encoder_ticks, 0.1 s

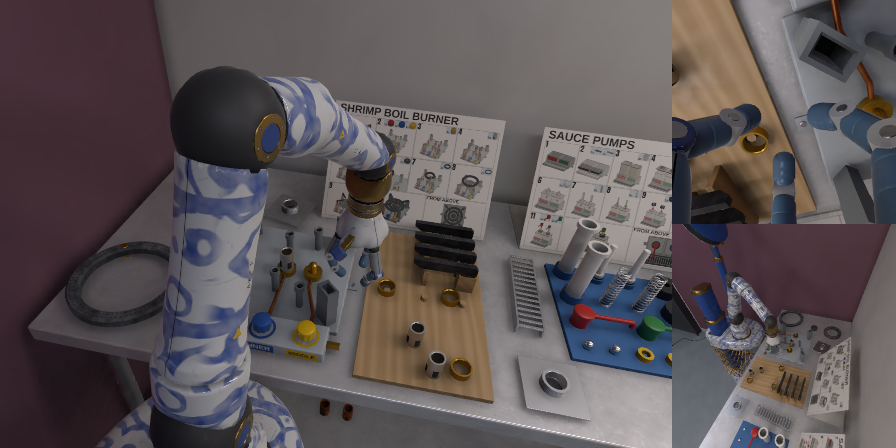R joints 9 12 -13 113 4 54 -65, 430 -133 122, 1 0 -100, 74 67 1, 39, tips 0 -27 146, 24 14 146, -24 14 146. Torso joints 448. Base. Camera -159 -168 701, 77 11 -62, 18 -98 6
2145,2188,1902,3337,2091,2667,1306,39,0,-27,146,24,14,146,-24,14,146,448,0,0,2048

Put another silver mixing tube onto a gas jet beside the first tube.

2224,2192,1882,3333,2089,2671,1130,39,0,-27,146,24,14,146,-24,13,146,448,0,0,2048
